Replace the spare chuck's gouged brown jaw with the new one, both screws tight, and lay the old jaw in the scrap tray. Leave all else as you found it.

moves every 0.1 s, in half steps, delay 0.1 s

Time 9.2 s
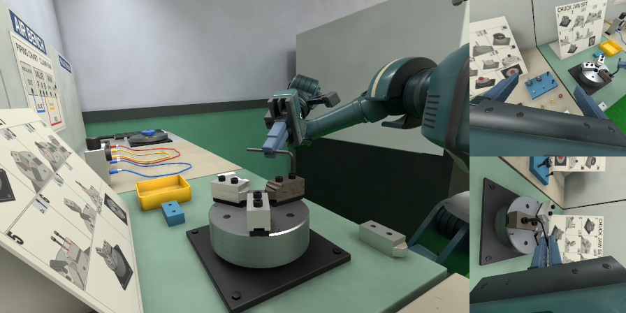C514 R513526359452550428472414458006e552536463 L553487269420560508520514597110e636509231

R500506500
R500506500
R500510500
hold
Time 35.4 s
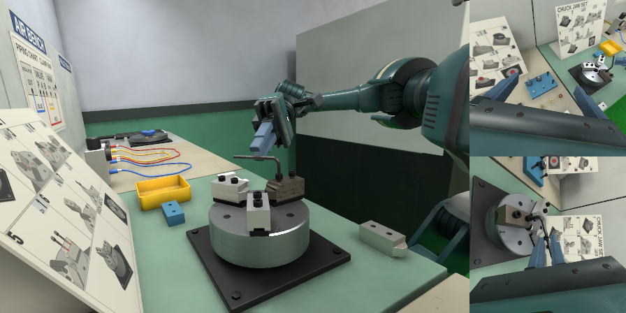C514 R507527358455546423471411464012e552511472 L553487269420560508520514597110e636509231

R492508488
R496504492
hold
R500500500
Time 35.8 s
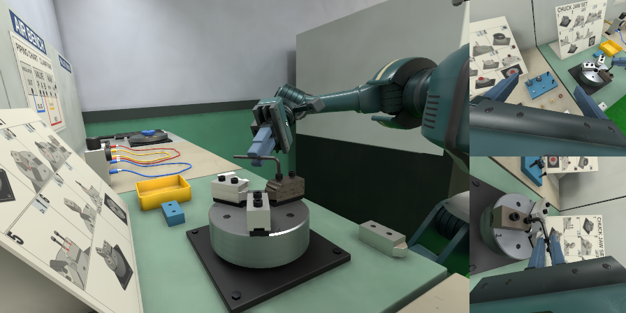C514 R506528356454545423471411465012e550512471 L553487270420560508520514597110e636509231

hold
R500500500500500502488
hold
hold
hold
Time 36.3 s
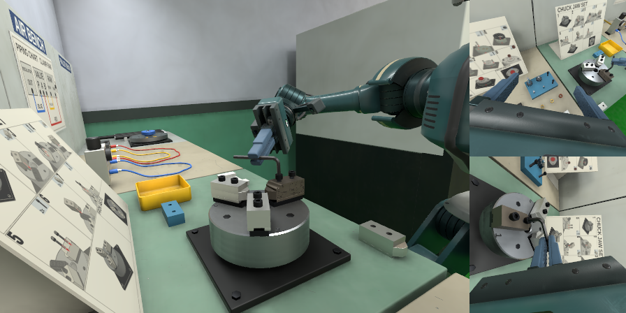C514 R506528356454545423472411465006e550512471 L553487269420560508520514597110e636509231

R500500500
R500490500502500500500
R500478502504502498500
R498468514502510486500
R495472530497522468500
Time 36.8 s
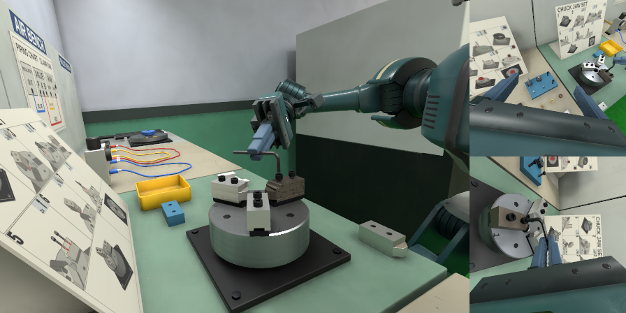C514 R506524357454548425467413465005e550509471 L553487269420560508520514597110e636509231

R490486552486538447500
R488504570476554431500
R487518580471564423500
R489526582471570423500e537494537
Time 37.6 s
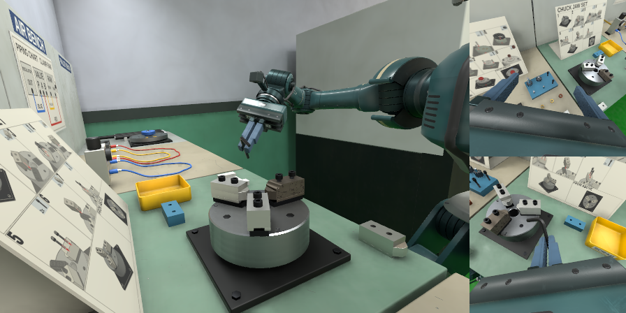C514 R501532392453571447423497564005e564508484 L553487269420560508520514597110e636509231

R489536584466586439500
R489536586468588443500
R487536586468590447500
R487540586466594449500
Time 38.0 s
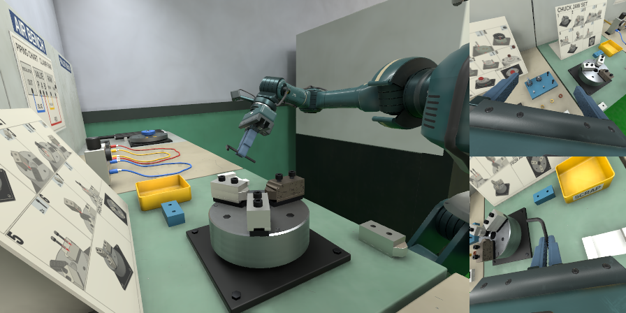C514 R499539408453578458476534591005e572508489 L553487269420560508520514597110e636509231

R489542586466596453500
R489544584467596457500
R489550582467596461500
R489556578469590467500
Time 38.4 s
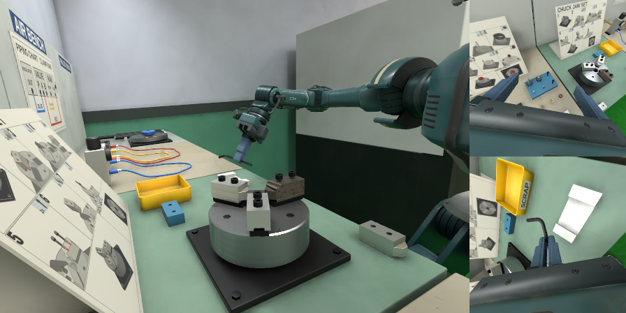C514 R497550429454585473559552562005e579507492 L553487269420560508520514597110e636509231

R494554556479564477500
R497548534488540488500
R498530514496518496500
hold
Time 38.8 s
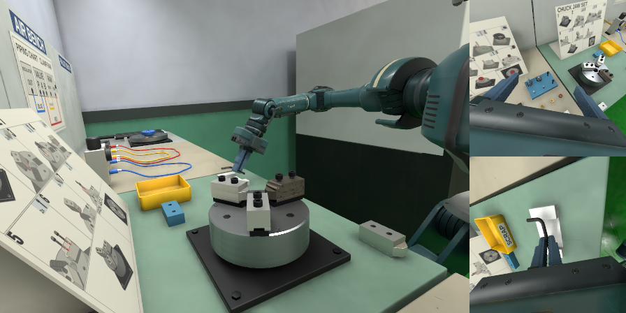C514 R496559435455586478577550540005e581508493 L553487269420560508520514597110e636509231

R500500500500500500500
hold
R500500500
R500506498502502496500
R498514498504502494500
R496514498504502496500
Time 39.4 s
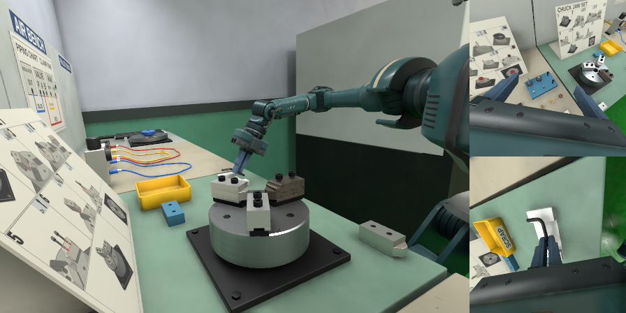C514 R496560435456587479578549539005e579508492 L553487270420560508520514597110e636509231

R498510500
R500508500
R500506500
R500504500
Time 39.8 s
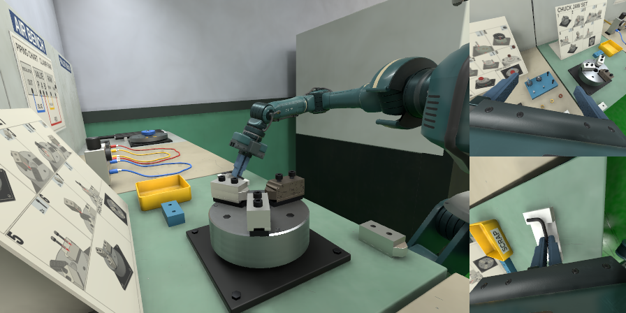C514 R496562435457588481579547540005e579509492 L553487269420560508520514597110e636509231

hold
hold
R502502500500500500516
hold
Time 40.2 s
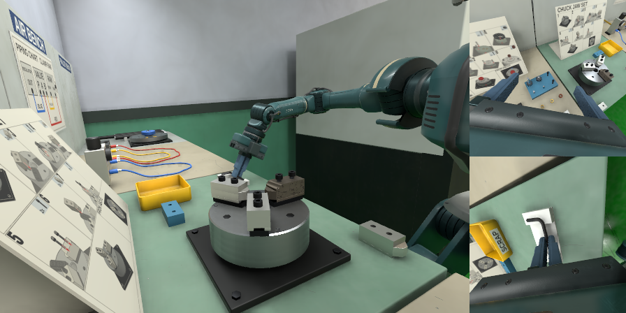C514 R496562435456588481578548540011e579509492 L553487269420560508520514597110e636509231

hold
hold
hold
hold
R506500504
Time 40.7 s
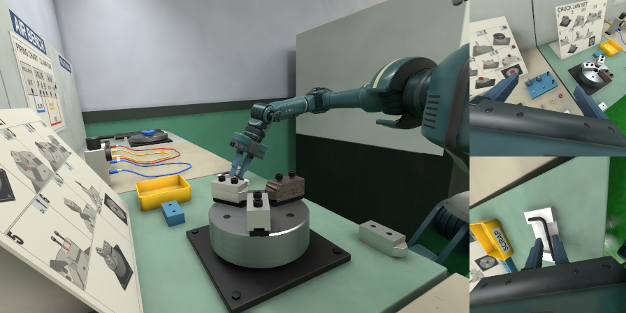C514 R495562435456587480578548539020e579509492 L553487269420560508520514597110e636509231

R512490506
R516478501502496498500
R518466489506490498500
R523460465512480496500
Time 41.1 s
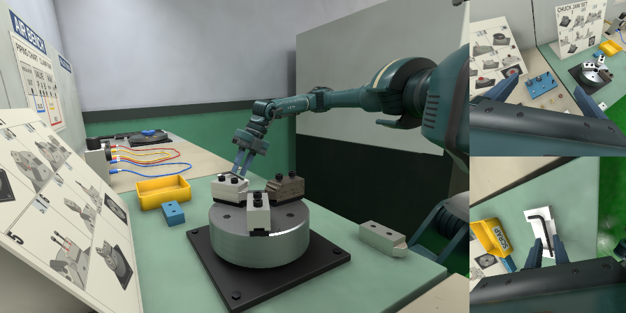C514 R499557434458589481578546543021e580508493 L553487270420560508520514597110e636509231

R528454435520468497500e455500480
R533452411526456495500e431500466
R531454401526448493500e416498451
R532456395526446491500e406494437
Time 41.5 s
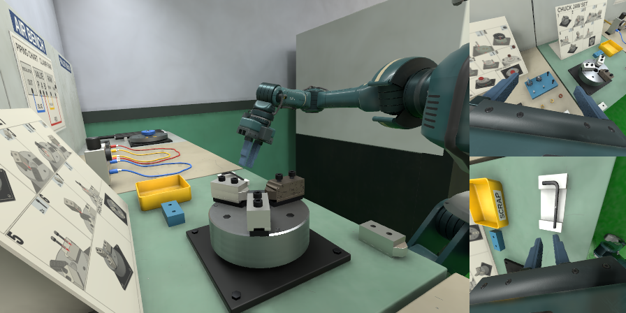C514 R505547417467593485561533572021e567508486 L553487269420560508520514597110e636509231

R532458393524444491500
R532460393522444491500
R532460393522444491500
R532458393520444489500
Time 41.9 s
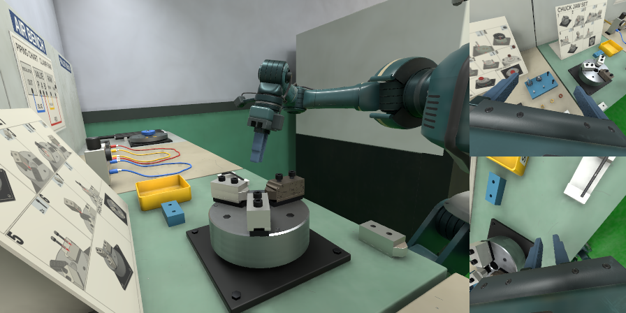C514 R512538394479597491527515595021e547505467 L553487270420560508520514597110e636509231

R532458391516442489500
R532460391514440486500e450452390
R532464391514440486500e464434391 Le494504500
R529474397512444486500e477436397
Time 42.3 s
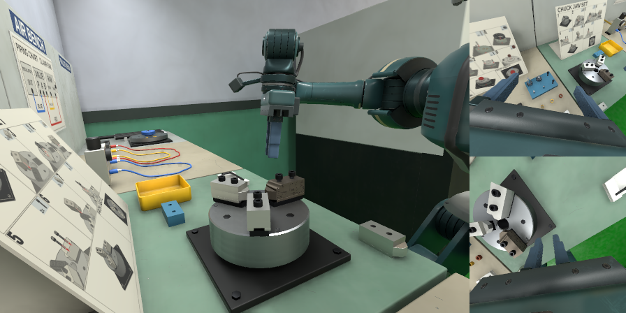C514 R519529370492600497483502599021e536495444 L553487270420560508520514597110e636509231

R527488407508450488500
R520506431504462490500
R511524458502478494500
R505534482500490498500
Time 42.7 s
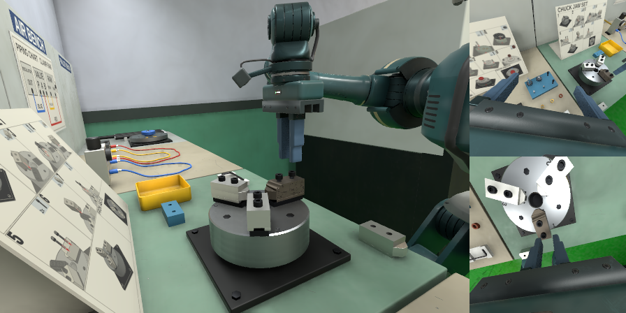C514 R523530355500600501456499590021e533491427 L553487269420560508520514597110e636510231

R502532494
R500522500
hold
hold
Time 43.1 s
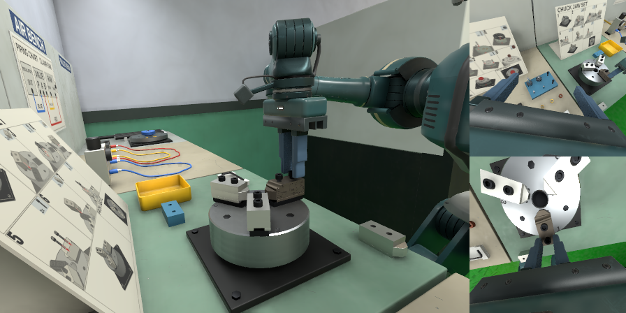C514 R523535354500600501454500589021e532494427 L553487269420560508520514597110e636510231

hold
R500500500500500500479
hold
R498500500
hold
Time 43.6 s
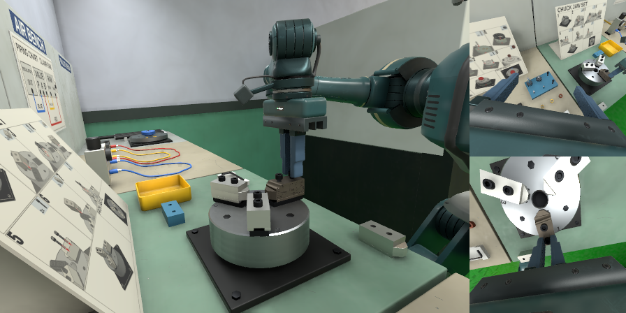C514 R523535354500600500454500589012e532494427 L553487269420560508520514597110e636510231

hold
hold
R498498500500488500500
R498498500500468500500
R498498500500444500500
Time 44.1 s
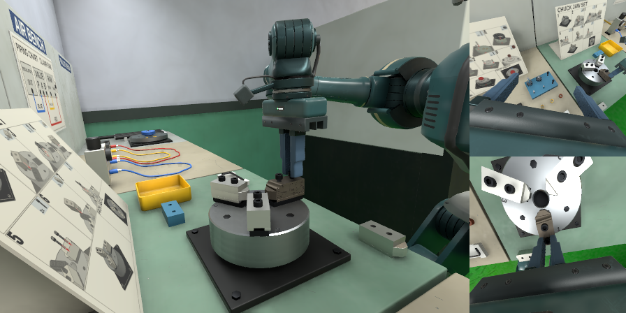C514 R523535354500600501445500583012e532494427 L553487269420560508520514597110e636510231

R498498500500420502500
R498496500500404502500
R498494498498398502500
R498494498498398502500
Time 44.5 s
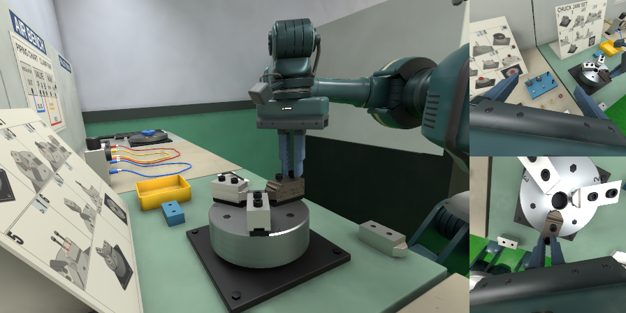C514 R523534354500600501405500532012e532495427 L553487269420560508520514597110e636510231

R498492498500396502500e502484500
R498492498500396502500e504476504
R500494498500396500500
R500496502500396500500
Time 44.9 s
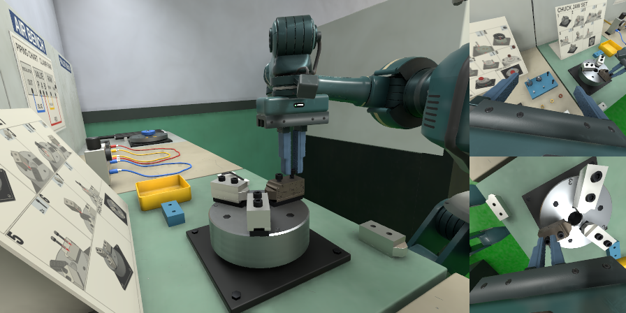C514 R523533354500600500410500456012e533493427 L553487269420560508520514597110e635510231

R500490500500396500500
R500476500500408500500e502486500
R500456500500432500500e506460496
R506450498500462500500e510450498
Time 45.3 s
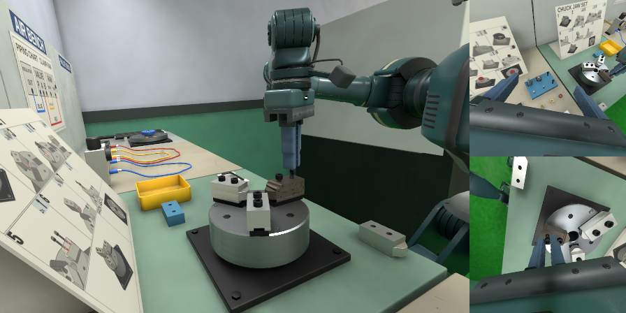C514 R523526354500600500459500409012e533490427 L553487269420560508520514597110e636509231

R518462497500492500500e510456498
R538482491500520500500e508468496
R564506486500540500500e506478496
R585526483500552500500
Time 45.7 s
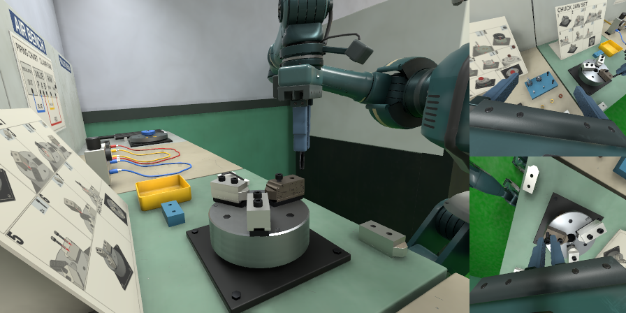C514 R531524352499600500448500415012e535482426 L553487269420560508520514597110e635510231

R597542481500560498500
R599556479500560498500
R591564481500556498500
R568562486500544498500
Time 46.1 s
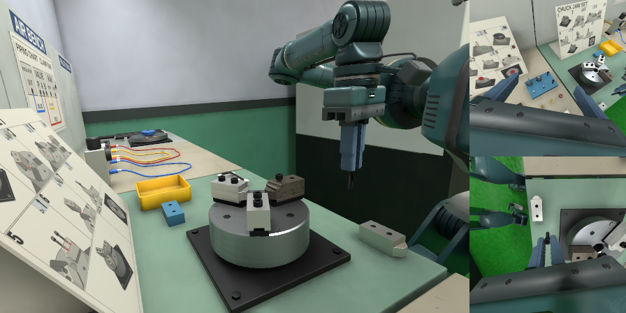C514 R552535348499600501417500444012e535482421 L553487269420560508520514597110e635510231

R538554491498526498500
R518538497498512498500
R506518500
hold
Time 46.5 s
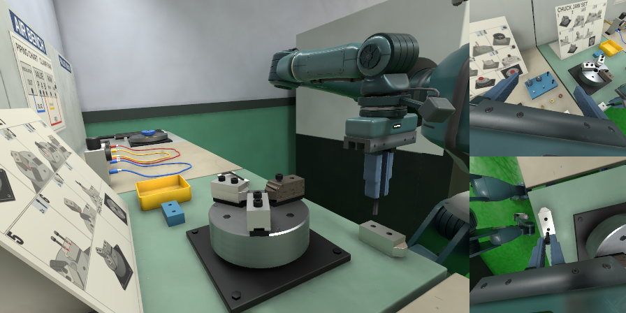C514 R557544347500600500411500455012e534485418 L553487269420560508520514597110e635510232

hold
hold
R496512498
R494526496498500500500
R496526498
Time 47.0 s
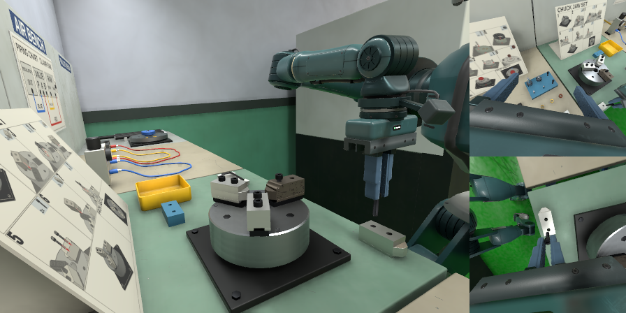C514 R557545346500600500411500455012e533487418 L553487269420560508520514597110e635510231

R498520500
R500516500
R500516500
R500518500
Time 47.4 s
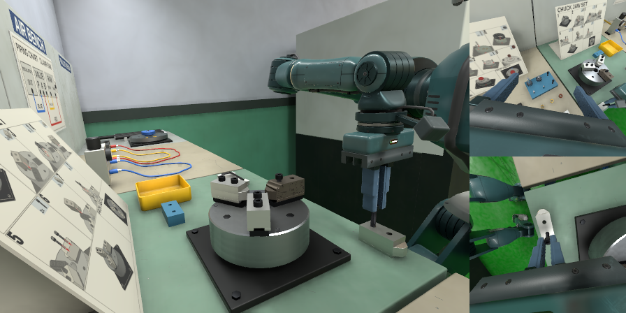C514 R556550346500600499411500455012e533489418 L553487269420560508520514597110e635510231

R500520500
R500520500
R500516500
R500512500
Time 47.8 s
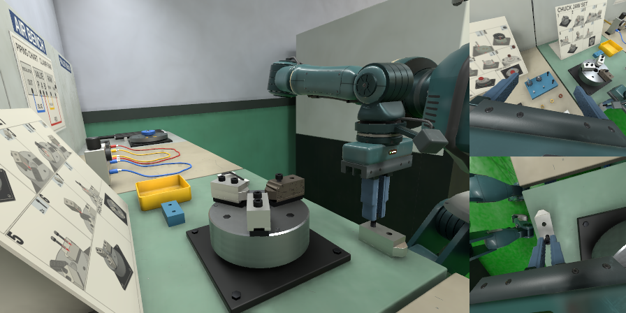C514 R556554346500600499411500455012e533491418 L553487269420560508520514597110e635510231

R500508500
hold
hold
hold
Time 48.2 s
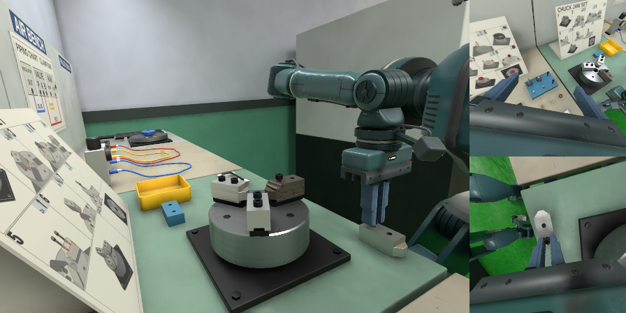C514 R556555346500600499411499455012e533492418 L553487269420560508520514597110e635510231

R500500500500500500510
hold
hold
hold
R500488500
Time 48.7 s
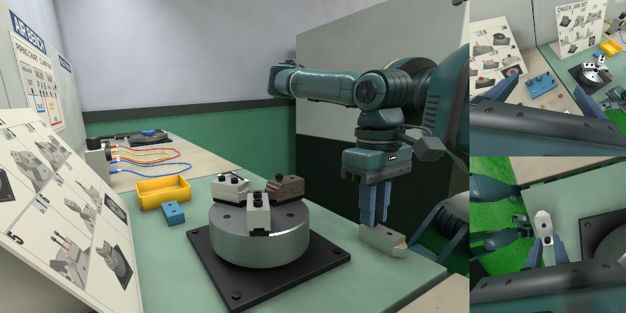C514 R556555346500600499411499455022e533492418 L553487269420560508520514597110e635510231

R498466500500504500500e504476504
R482440501500520500500e508462510
R462422503500546498500e509458520
R442416506502570498500e511456522
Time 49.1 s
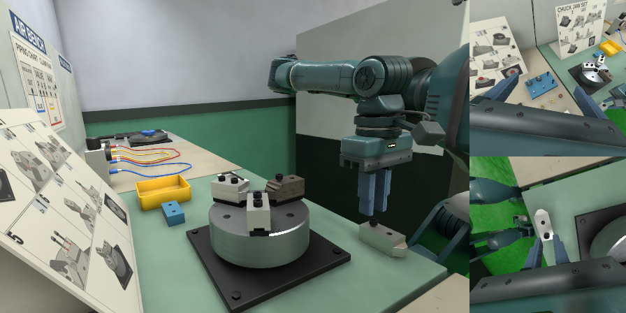C514 R554546346500600499406499465022e534485420 L553487269420560508520514597110e636510231

R426420508502590498500e513456522
R418430509502600500500
R414436511502604500500
R416446509500598500500
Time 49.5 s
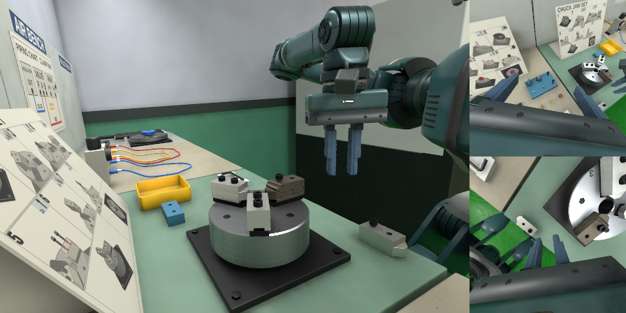C514 R538529348500600500405500532022e537476424 L553487269420560508520514597110e635510231

R418460507500590500500
R430482508502574500500
R444508506502556500500
R462530503500538500500
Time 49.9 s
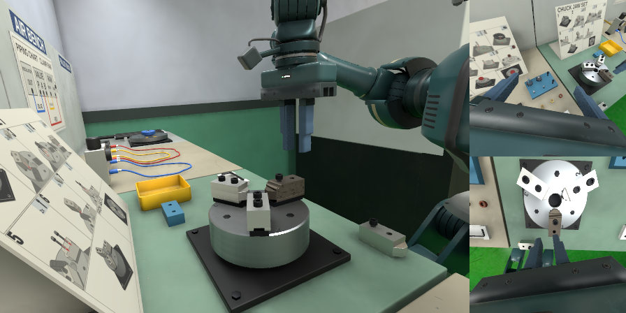C514 R522523350501600500442500581022e538474423 L553487269420560508520514597110e635510231

R478550501500522500500
R488554502500510502500
R496542502
R500522502
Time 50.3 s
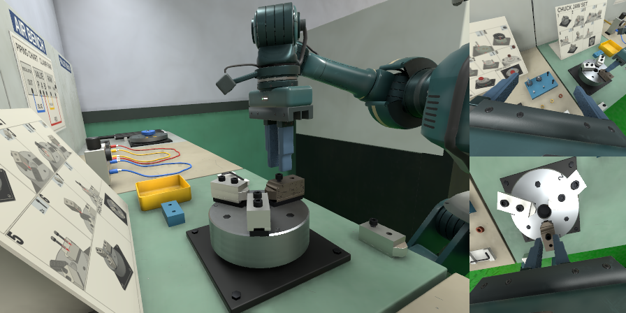C514 R517532350500600500455500589022e536479424 L553487269420560508520514597110e635510231

R502508500
hold
hold
R500500500500500500478
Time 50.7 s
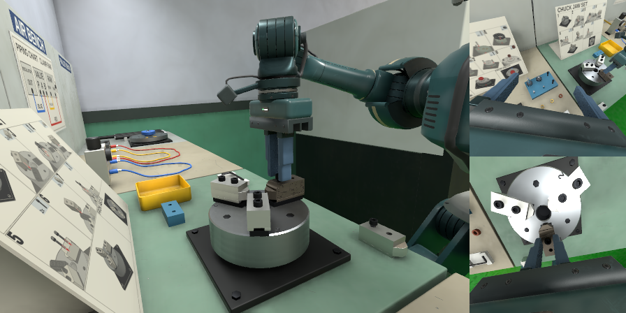C514 R517534351500600500454500589022e536479424 L553487269420560508520514597110e635510231

hold
hold
hold
R500500500500496500500
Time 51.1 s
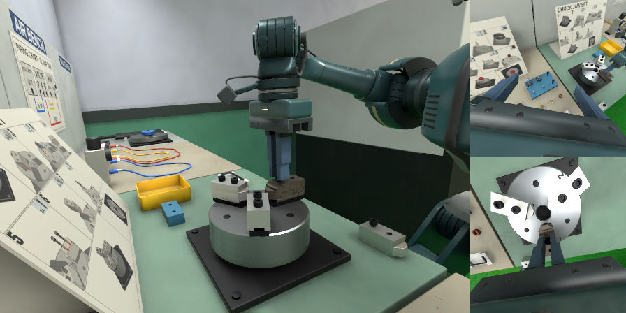C514 R517534351500600500454500589012e536479424 L553487269420560508520514597110e635510231

R500500498500476500500
R500498498500452500500e500500498
R500498500500426500500
R500498500500406500500
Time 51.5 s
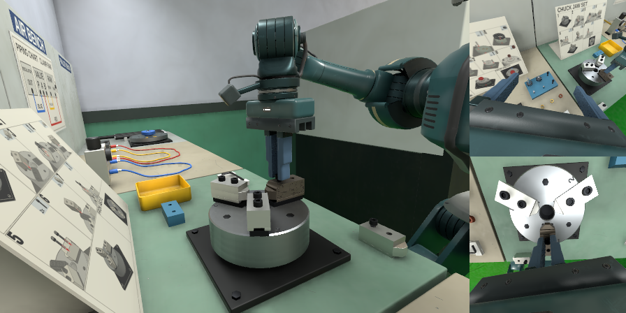C514 R517534351500600500427500569012e536480424 L553487269420560508520514597110e635510231

R500496500500396500500
R500494498500392502500
R500494498500392502500
R500492498498390502500
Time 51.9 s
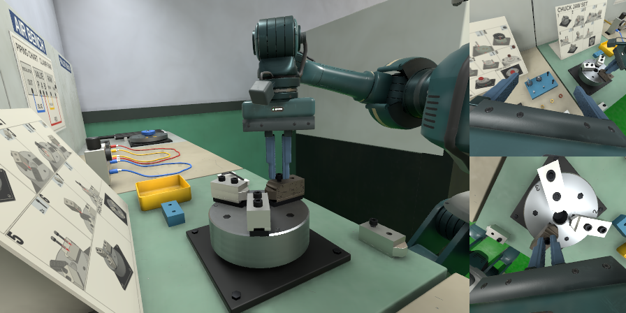C514 R517534351500600501400500496012e534483424 L553487269420560508520514597110e635510231

R500494500500392500500
R498498502500392500500e498506500
R500488500500394500500
R500476500500400502500
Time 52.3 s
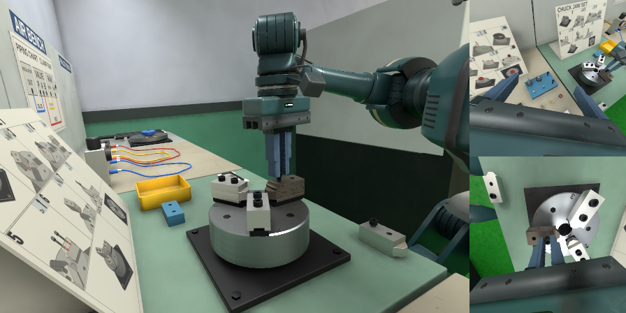C514 R517531350500600500441500419012e534485424 L553487269420560508520514597110e636509231

R502460500500432502500
R506450498502466500500
R526460493500496500500
R548480488500518500500
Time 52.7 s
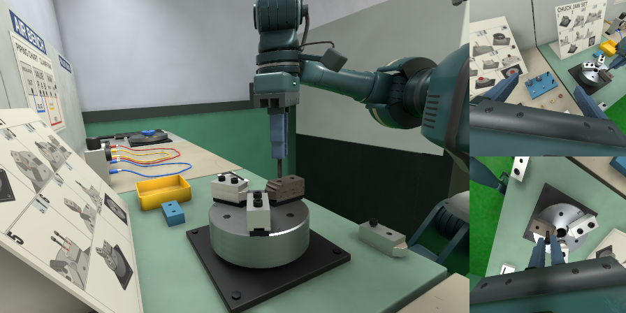C514 R521523349499600500458500409012e535482423 L553487269420560508520514597110e636509231

R575504482500538498500
R599522475500550498500
R611536472500554498500e505488480
R613544472500554498500e505486470
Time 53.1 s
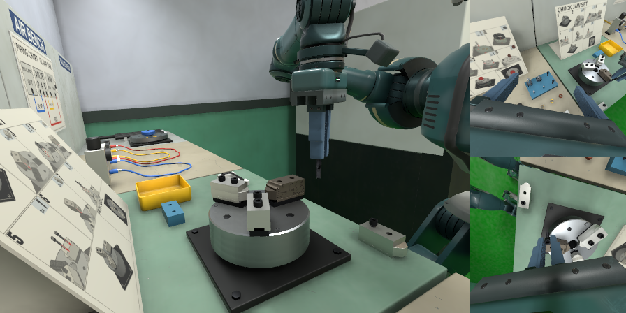C514 R539527345499600500432500426012e536479420 L553487269420560508520514597110e635510231

R605552475500552498500
R595558477500546498500
R563556484500532498500
R532546491498518498500
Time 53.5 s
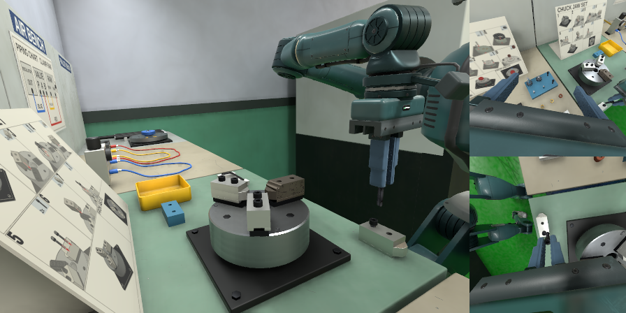C514 R559540340500600501412500453012e536479412 L553487269420560508520514597110e636509231

R512528498
R504510500500502500500
hold
hold
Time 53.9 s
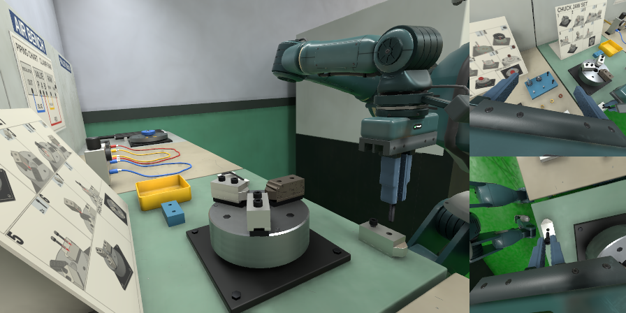C514 R560542340500600500411500455012e536481411 L553487269420560508520514597110e636509232

R498512500
R498524500498498500500
R498524500
R498518500
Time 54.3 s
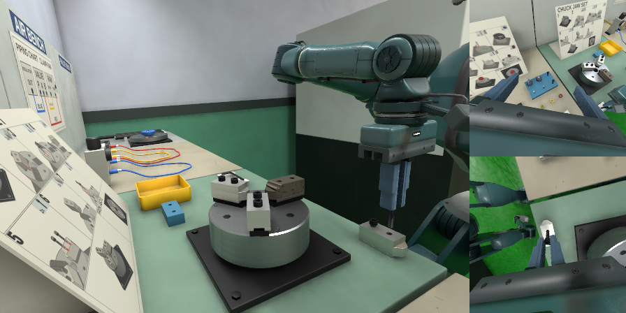C514 R559546340500600500411500454012e535483411 L553487269420560508520514597110e636509231

R500514500
R502512500
R500512500
R500514500
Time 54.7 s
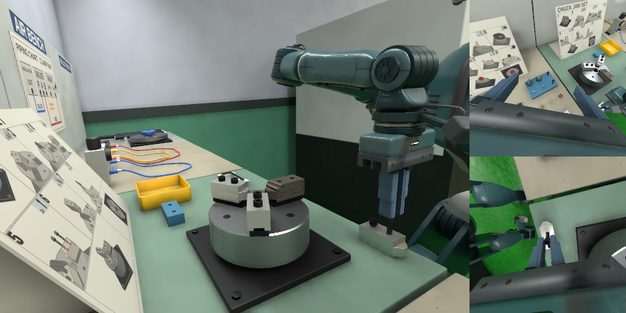C514 R559550340500600500411500454012e535484411 L553487269420560508520514597110e636509231

R500518500
R500520500
R500520500
R500518500
